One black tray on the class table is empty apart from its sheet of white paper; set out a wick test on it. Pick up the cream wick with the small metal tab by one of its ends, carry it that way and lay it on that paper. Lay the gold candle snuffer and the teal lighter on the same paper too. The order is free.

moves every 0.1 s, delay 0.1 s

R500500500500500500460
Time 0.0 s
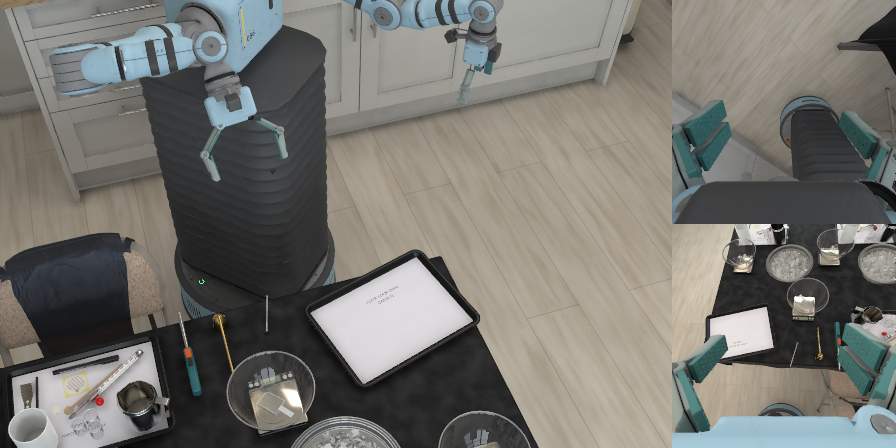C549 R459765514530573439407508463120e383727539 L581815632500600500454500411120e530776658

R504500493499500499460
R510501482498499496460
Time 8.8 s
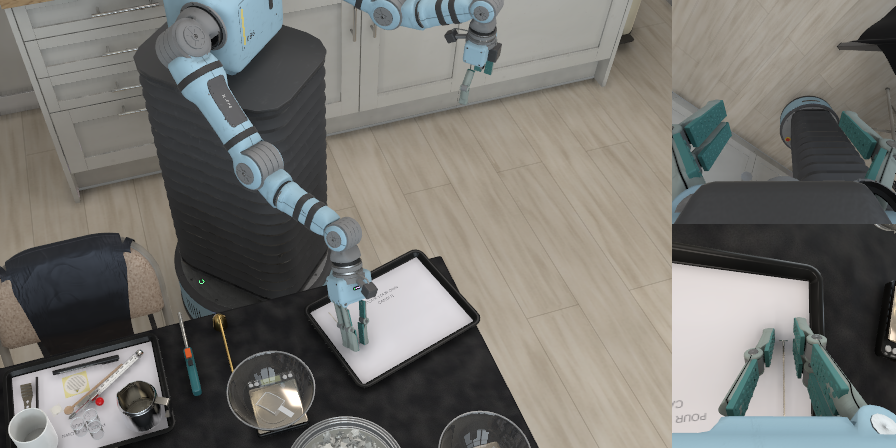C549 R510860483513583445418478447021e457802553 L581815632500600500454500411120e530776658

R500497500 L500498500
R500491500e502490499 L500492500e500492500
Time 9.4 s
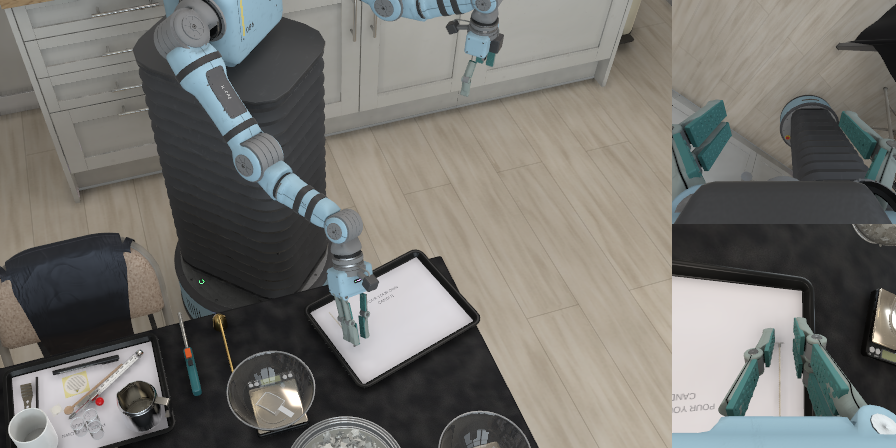C549 R510852482513583445418478447021e458796553 L581806632500600500454500411120e531769658

R499475500e500477500 L500476500e500476500
R500479500e502475500 L500479500e500478500
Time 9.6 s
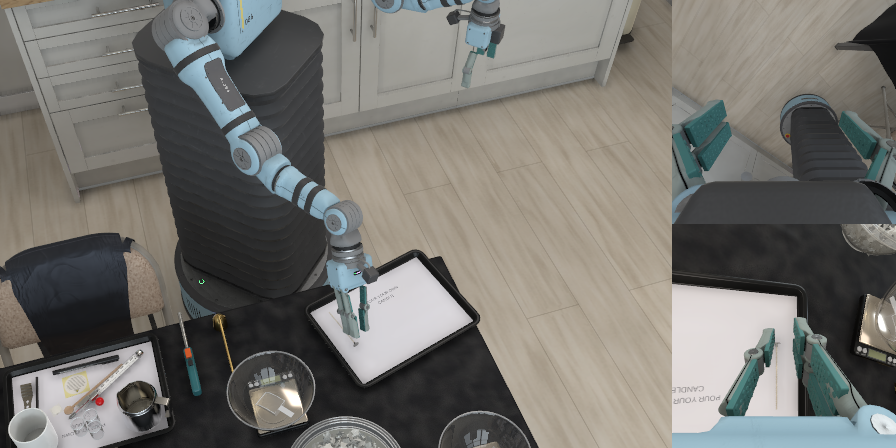C549 R510846483513582445418478447021e457791553 L581800632500600500454500411120e531764658

R500486500e503476500 L500486500e499483500
Re502488500
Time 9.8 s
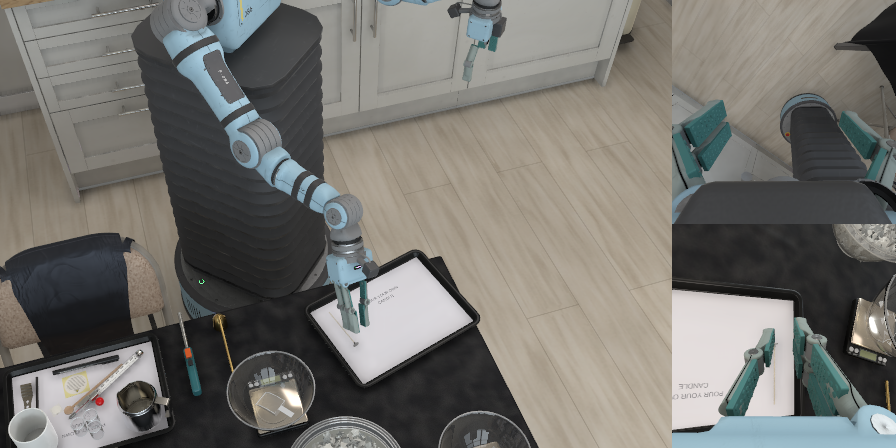C549 R510842482513583445418478447021e457786553 L581796632500600500454500411120e531759658

hold
hold
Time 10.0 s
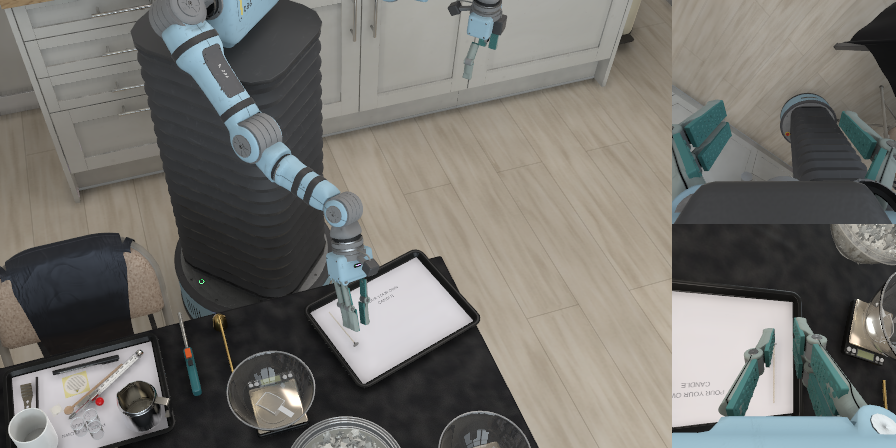C549 R510841483513583445418478447021e458782553 L581796632500600500454500411120e530756658

hold
hold
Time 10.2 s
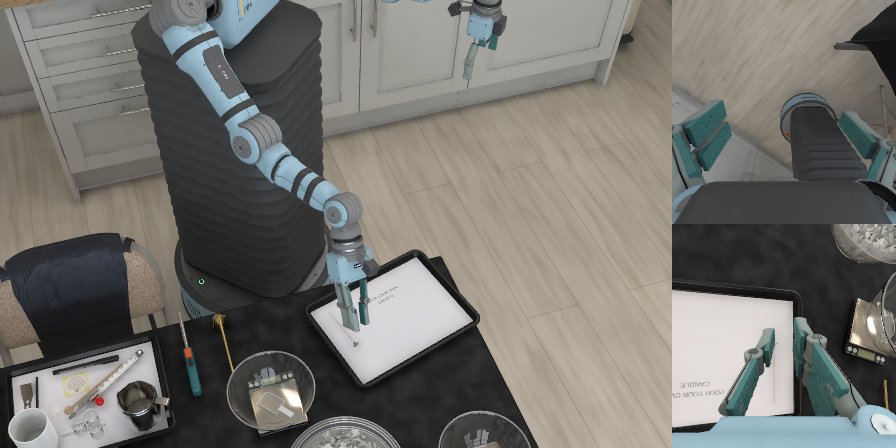C549 R510842483513583445418478447021e458783553 L581796632500600500454500411120e530757658

R493499500500500500522
R485499501500501499500
